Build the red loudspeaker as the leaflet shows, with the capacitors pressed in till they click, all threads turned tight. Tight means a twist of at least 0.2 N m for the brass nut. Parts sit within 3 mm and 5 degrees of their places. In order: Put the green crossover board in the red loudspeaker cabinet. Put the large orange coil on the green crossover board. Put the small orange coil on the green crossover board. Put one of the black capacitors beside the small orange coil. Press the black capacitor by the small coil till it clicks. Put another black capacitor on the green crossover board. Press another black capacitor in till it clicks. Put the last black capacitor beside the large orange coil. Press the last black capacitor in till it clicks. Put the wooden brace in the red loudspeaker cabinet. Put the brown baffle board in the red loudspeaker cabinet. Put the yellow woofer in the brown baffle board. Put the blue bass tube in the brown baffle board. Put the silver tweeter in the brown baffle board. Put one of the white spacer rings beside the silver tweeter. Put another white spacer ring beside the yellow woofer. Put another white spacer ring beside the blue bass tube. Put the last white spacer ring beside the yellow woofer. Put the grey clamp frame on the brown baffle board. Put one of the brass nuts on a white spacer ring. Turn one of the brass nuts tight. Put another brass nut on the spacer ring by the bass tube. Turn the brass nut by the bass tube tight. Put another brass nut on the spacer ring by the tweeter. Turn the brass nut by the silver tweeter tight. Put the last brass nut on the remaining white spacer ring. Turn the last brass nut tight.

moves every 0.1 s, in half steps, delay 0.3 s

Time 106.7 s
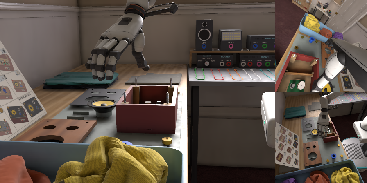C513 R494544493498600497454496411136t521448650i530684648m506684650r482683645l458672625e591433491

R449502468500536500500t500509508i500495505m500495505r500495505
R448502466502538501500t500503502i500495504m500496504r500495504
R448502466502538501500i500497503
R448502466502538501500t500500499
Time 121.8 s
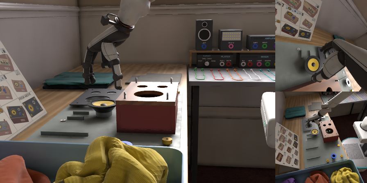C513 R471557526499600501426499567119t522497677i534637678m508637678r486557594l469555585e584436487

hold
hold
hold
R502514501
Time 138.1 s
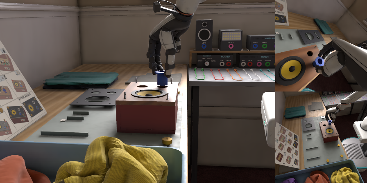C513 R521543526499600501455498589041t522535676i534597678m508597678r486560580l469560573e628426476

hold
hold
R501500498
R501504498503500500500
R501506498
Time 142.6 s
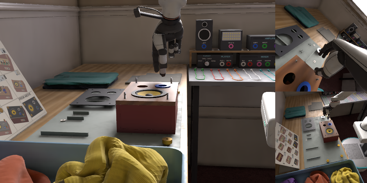C513 R522548562500600500505500600060t521526676i534607678m509607678r486557592l470555584e606428486

R503528587503536500500
R503536584503534500500
R504546575503530500500
R504552562504526501500
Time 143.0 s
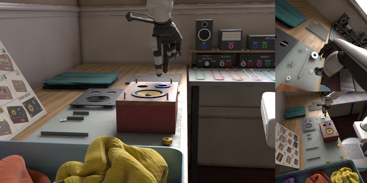C513 R523552578500600500528500596060t521526676i534607678m509607678r486557593l470555585e593434497

R503552540504516501500
R503544520503508500500
R502524504
R500506500502500501500
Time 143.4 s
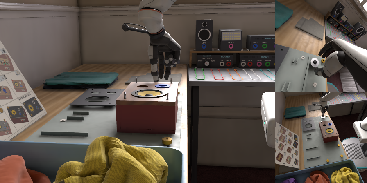C513 R523563592500600501545499589060t521526676i534607678m509607678r486557593l470555585e582442508

hold
R501498498
hold
hold
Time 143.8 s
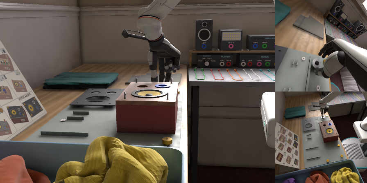C513 R523567593500600501546499589060t521526676i534607678m509607678r486557593l470555585e581444509

hold
R502496497
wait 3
R503516500
R503534500
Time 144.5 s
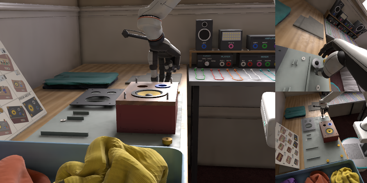C513 R523566593500600501546499589060t521526676i534607678m509607678r486557593l470555585e581444509

R503538500
R502528501
R503514500
hold
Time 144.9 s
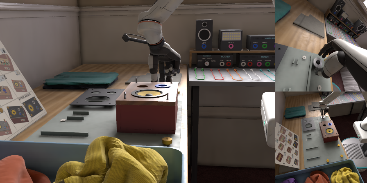C513 R524573593500600501546499589060t521526676i534607678m509607678r486557593l470555585e579446510

hold
hold
Rt500503500i500498500m500497500
Rt500505500i500495500m500495500
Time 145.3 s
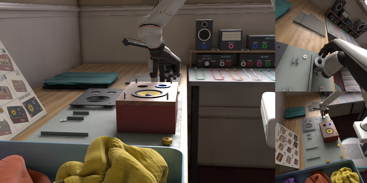C513 R524574593500600501546499589060t521526676i534607678m509607678r486557593l470555585e578446511

Rm500495500
Rt500504500i500495500m500495500
Rt500503500i500495500m500495500
Rt500503500m500495500
Rt500499500i499500500m500495500
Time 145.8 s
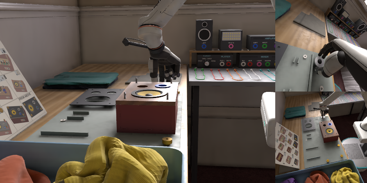C513 R524574593500600501546499589049t522531676i534601678m509601678r486557593l470555585e578446511

Rt500504499i499499500m500498499
Rt501514498i499495499m500495498r500501497l501501497
Rt501523496i499490498m500492497r500500496l501501496
Rt501522495i499490497m500491496r500500496
R501496498t501522495i499487497m500488496r500500496l501501496
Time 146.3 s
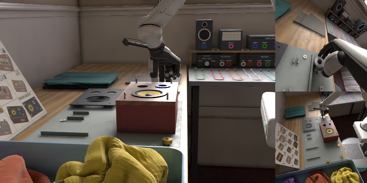C513 R524574593500600501546499589046t522531676i533599678m508598678r486557593l470556585e578446511

R501488498r500500496
R499462494t502522495r500501496l500501497
R498436486r499501496l500500497
R492418467
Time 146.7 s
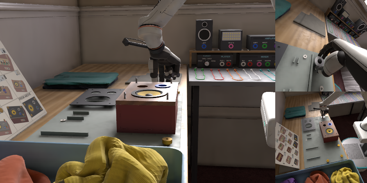C513 R524574593500600501546499589043t521533676i534599678m509597678r486557588l470557579e578446511

R485416446r499501496l500501497
R479424427
R477440413r500501497l500501497
R473454405
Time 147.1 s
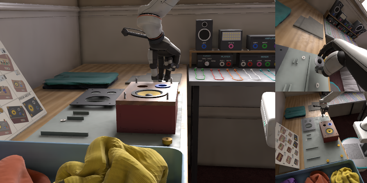C513 R522558586500600502546499589043t522533677i534598678m509597678r486558583l470558576e584440503

R472462400m500489497r500502499l500501498
R470470396
R470476396
R470484396r499501499
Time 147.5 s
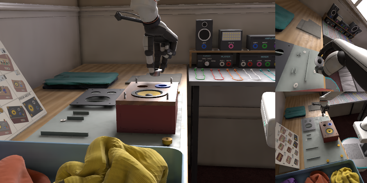C513 R516548569500600502546498589043t522533677i534598678m509597678r486559580l469559573e588435493

R471488399
R473498403497502500500
R474510411
R482526437
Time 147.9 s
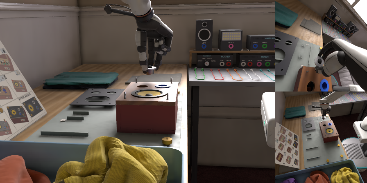C513 R510543546500600503546498589043t522533677i534598678m509597678r485560580l469560572e588434486

R491534466
R498524486
hold
hold
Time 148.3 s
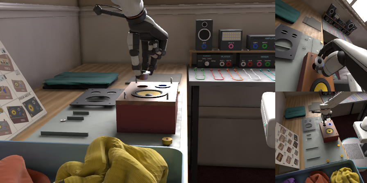C513 R505547529500600502547498588043t522533677i534598678m509597678r485561579l468560572e584435483

hold
hold
hold
hold
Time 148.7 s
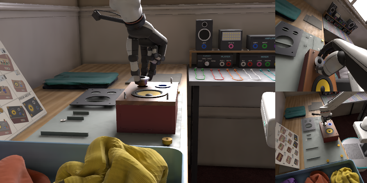C513 R504548528500600501547499588043t522533677i534598678m509597678r485561579l468560572e584435483

R503498502
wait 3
R503500500
R504504498t503523494r500501500
R504504498
R503504500
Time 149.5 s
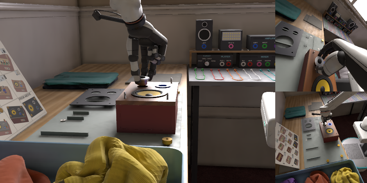C513 R505548528500600501547499588043t522533677i534598678m509597678r485561579l468560572e584435483

R503504500
R504504501
R502504501
R502504501
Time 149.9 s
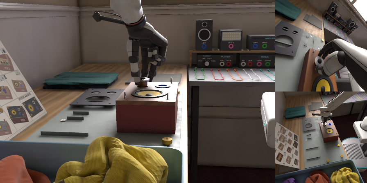C513 R505550528500600501547499588043t522533676i534598678m509597678r485561579l468560572e584436483

R502504501
R503506500
R503508500
R502506501
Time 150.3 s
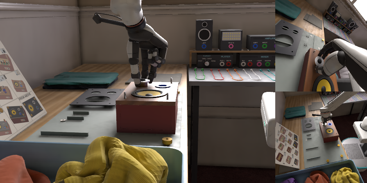C513 R505551528500600501547499588043t522533676i534598678m509597678r485561579l468560572e583436483

R503498500
R503498500
hold
R502498501
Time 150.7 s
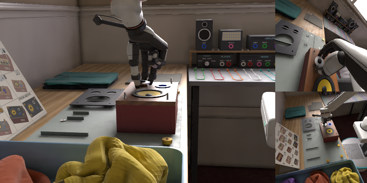C513 R505552528499600501547499588043t522533676i534598678m509597678r485561579l468560572e583436483

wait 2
Rt501517496i498490498m500492497
R502496501t500506499i499497499m500497499
Rt500499500i500501500m500501500
R503496500t500499500i500501500
R503494500t500499500i500502500m500502500
R503492502t500498500i500502500m500502500
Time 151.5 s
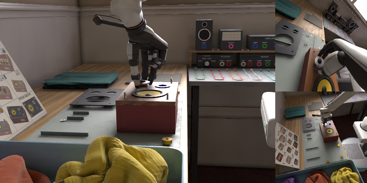C513 R505552528500600501547499588045t522532676i534599678m509598678r485561579l468560572e583436483

R508482513t500495500i500506500m500507500r500499502l500499502
R517472525502500501500t500496500i500505500m500507500r500500505
R524470538t499498500r500498505l501498506
R527472545500500503500r500497509l502497508
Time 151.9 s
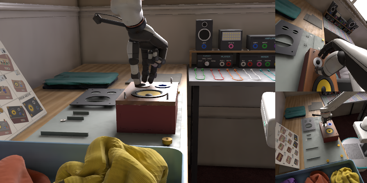C513 R506549530500600502547499588054t522528676i534604678m509603678r486560581l468559573e584435483

R523484539502500504500l501499505
R520496527r500501505l500500502
R510502513r500500503l500500502
R505500504r500500503
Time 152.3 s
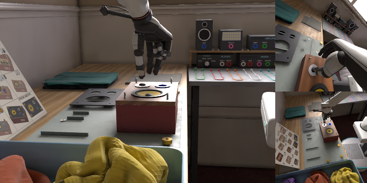C513 R510545538498600502547499588058t521527676i534606678m509607678r486557589l469556580e590433484

Rl501500502
Rr500499502l501500502
hold
Rt500495501i499506502m500494497
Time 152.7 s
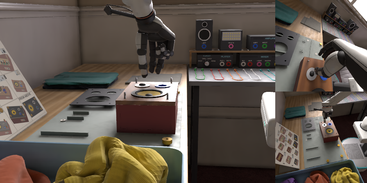C513 R511545540497600503547499588058t521527676i534606678m509607678r486558593l469557583e591433485

Rt500483502i496520503m498475482
Rt500469501i494533501m499458454
Rt500465498i492533497m500465441l500499501
Rt500474497i491521495m502483451
Rt500487497m501497479
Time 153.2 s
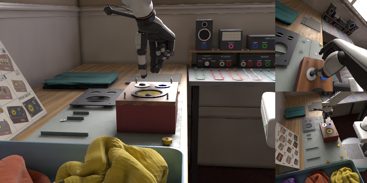C513 R511545540498600503547499588071t521510679i530627681m507579657r486557594l470556584e591433485

Rm501499491l501500500
Rm500500495
R503498502t500504501i500497501
R511492516t500510501i500491501
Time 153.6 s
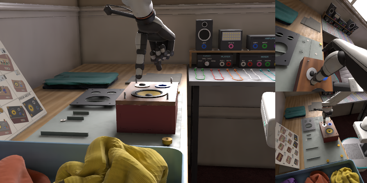C513 R511545540498600503547499588098t521485675i522646677m509562610r486557594l469555585e591433485

R519488531502498501500t500515501i500488501
R529490551503498502500t500514501i500488500
R538494563503500502500t500512500i500490500
R542498568502500504500t500512500i500489500
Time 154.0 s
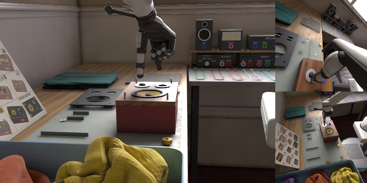C513 R514544545497600504546498589079t521497677i522635678m509562605r486557594l470556584e593432485

R540500564505500504500t500511500i500489500
R534500555505500504500t500511500i500489500
R525504543503500502500t500510499i500489497
R519518531t500509495i500489490
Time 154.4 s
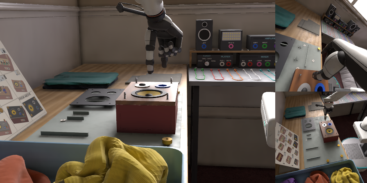C513 R521544558495600505546498589061t521510677i522623678m509562605r486557594l470556584e598431488

R515534521504500501500t500509491i501488482
R509556512t501509484i502489482
R507570508t500505490i502490489
R505572504t501504490i502490496
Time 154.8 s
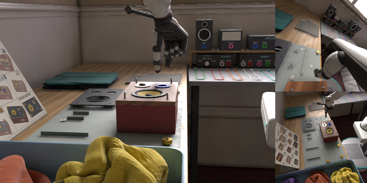C513 R525549566493600507546497589037t522525670i522604664m509562605r486557594l470556584e598431490

R503562502t502508492i501494499
R502548501t502512494i500495500
R503536500
R501518498t499496502i500498499r500500499
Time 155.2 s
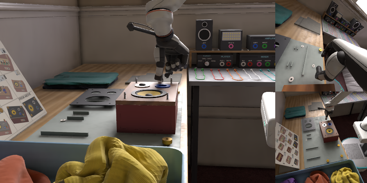C513 R526564567494600507546497589023t523534656i525594657m509562605r486557594l470556584e590434494

Rt500499499i501495498m500500498r500501497l500500498
Rt500503499i500499500m500500501r500500499l500500501
Rt501504498i500498500m500501500l501500500
R502502501t501503500i500502501m500500502r500500501l500500501
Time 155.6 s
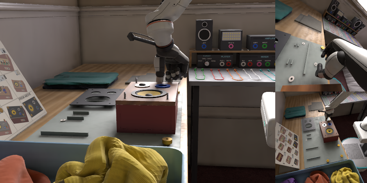C513 R526568567494600507546496589018t524537655i525590656m509562604r486557593l470556583e587436495

R500518503t501502500i500501500r500500501
R498536503t500502500m500500501
R498546503
R499548502
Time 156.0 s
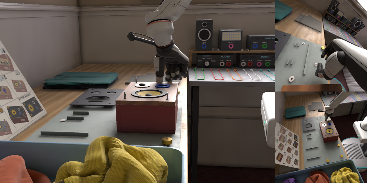C513 R526570567494600507546497589014t524541655i525591656m509561605r486557593l470556584e586436496

R502542501
R503530500
R501514498
hold
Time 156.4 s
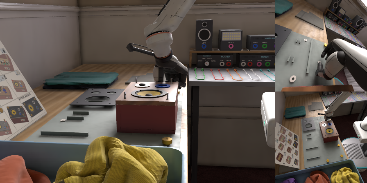C513 R525580568494600507546497589013t524542654i525592656m509562606r486557594l469556585e580441499

hold
hold
Rt500504500i500495500
hold
Rt500504500i500495500
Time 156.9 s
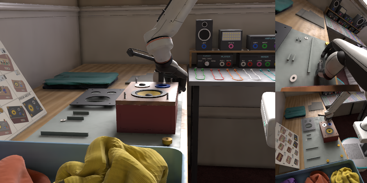C513 R525582567493600507546497589013t524542654i525592656m509562606r486557594l469556585e579441500

Rt500503500i501495500
Ri501495500
Rt500502500i501495500
Rt500503500i500495500
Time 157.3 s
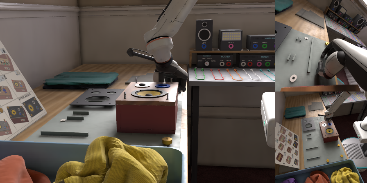C513 R525582567493600507546497589006t524546654i525586657m509562606r486557594l469556585e579441500

Rt500504500i500495500
Rt500504500i500495500
Rt500501499i500498499
Rt501504498i501495497m500500497r500501497l501500498
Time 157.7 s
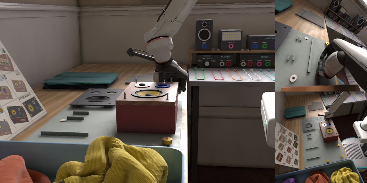C513 R525582567493600507546497589001t524549655i526581658m509562606r486557594l469556585e579441500

Rt501506496i501493495m500499495r500500496l501501496
R500482500t501507496r500500496
R501452498t501509496i502492496m500500495r500500496l501501496
R495422494m500500495r500500496l501501497
R486404485r500501496l501501497
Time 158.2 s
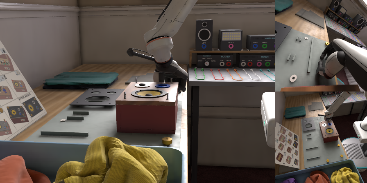C513 R525582567494600507546497589001t524548655i526580657m509561602r486557591l470556582e580441499

R473402475m500500496r500501496l500501497
R459408462m500500496r500501496l500501497
R444424448
R434446438m500501496r499501496l500501497
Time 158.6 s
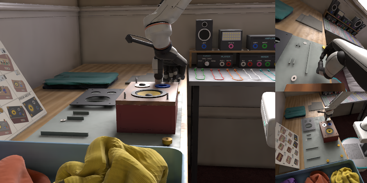C513 R523565565493599508546496589001t524548655i527580657m509561596r486558586l470557578e589435493

R429466435
R430482436
R444498448m500502498r500502499l500500499
R463516465
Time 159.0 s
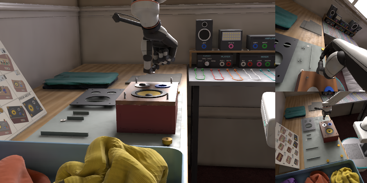C513 R508549552494599508546496589001t524548655i527580657m509562591r486559581l469559574e587435488

R481520481
R493512492
hold
R503498502499500502500
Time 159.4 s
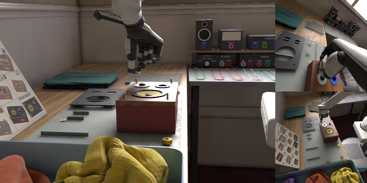C513 R500551544494600508546496589002t524548655i527580657m509564589r486560580l469559573e581438487

hold
R502500501t502513495i501489495
R501502498499500502500t502513494i501488494r499501499
R503504500t503514494
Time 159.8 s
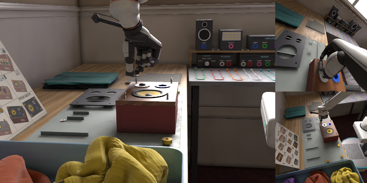C513 R499551543493600507546497589002t524548655i527580657m509564589r486560580l469559573e580438487

R503504500
hold
Rt502514493
R502500501
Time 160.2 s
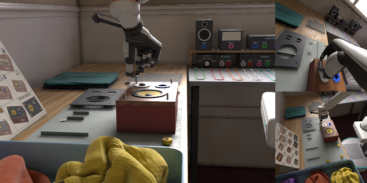C513 R499552543493600507546497589002t525549655i526580657m509564589r485561580l469559573e580438487

R502502501
hold
R503498500
hold
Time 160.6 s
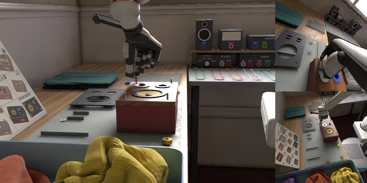C513 R499553543493600507546497589002t525549655i526580657m509564589r485561579l469559573e580438487

hold
hold
hold
hold
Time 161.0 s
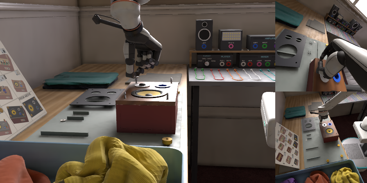C513 R499553543493600507546497589002t525549655i526580657m509564589r485561579l469559573e580438487

hold
R502500501
hold
R503502500
R503504500
R502508501
R502510501
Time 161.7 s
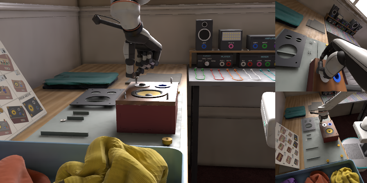C513 R499553543493600507546497589002t525549655i526580657m509564589r485561579l469559573e580438487

R503510500
R503510500
R500510500
R500506500
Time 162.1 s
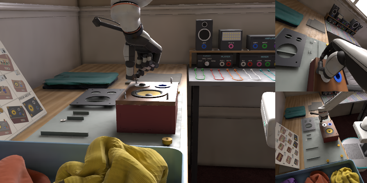C513 R499556543493600507546497589002t525549655i526580657m509564589r485561579l469559573e579438487

R503502500
hold
hold
R502496501t501512494i502488494
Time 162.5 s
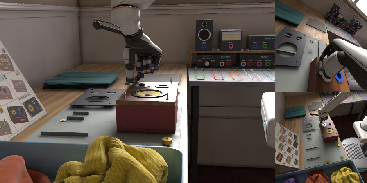C513 R499557543493600507546497589002t525549655i526580658m509564589r485561579l469559573e578439487

Rt500506498i501495498
Rt500499500i500501500
R503496500
R503494500t501498500i500502500
R500492500t500496500i499506500m500499503r500499502l500499502
